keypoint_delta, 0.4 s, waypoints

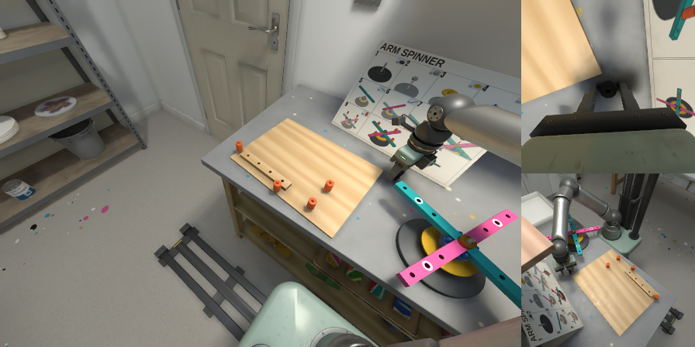R 419 476 373, 0 100 0, 87 0 49, 42. Base. Camera 492, 0 78 62, 100 0 0

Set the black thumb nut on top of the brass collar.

R500491499519500511482500490 B500500500
